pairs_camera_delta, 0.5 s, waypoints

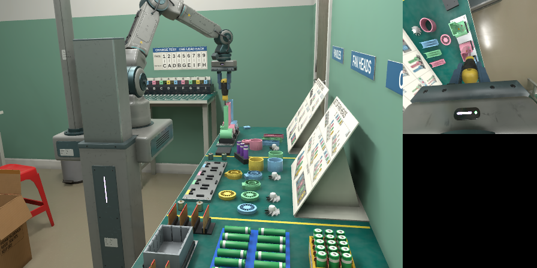R 108 -221 1804, 4 97 23, -91 -6 42, 31. Base. Camera 1285, -4 -97 -24

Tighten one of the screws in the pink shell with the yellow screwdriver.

position x=+1 y=-9 z=-3 rotation rx=+0.2 ry=-6.6 rz=-1.4 grip=-31 | base forward=+0 left=+0 turn_left=+0.0
